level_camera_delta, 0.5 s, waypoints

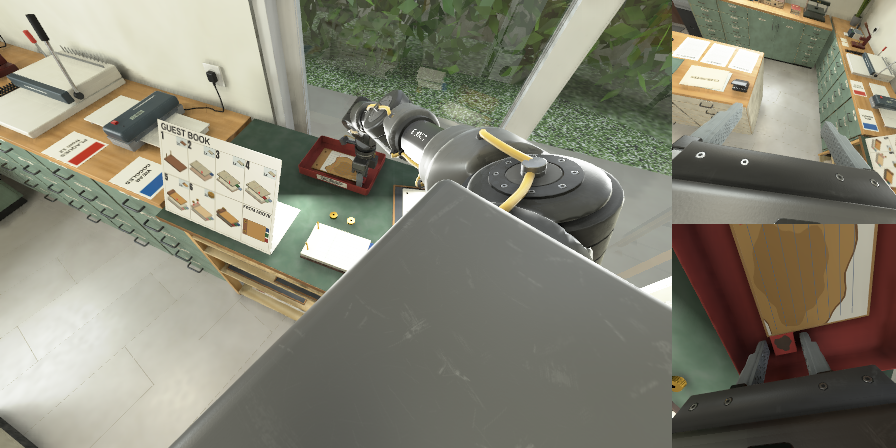R 95 739 700, 0 100 -1, 40 1 92, 44. L -641 129 -236, -75 56 36, 44 0 90, 110. Base. Head -46 56. Camera 755, 0 83 56, 100 0 0

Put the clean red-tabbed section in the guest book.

R503469498501500500500 L500500500 B500500500 E501500
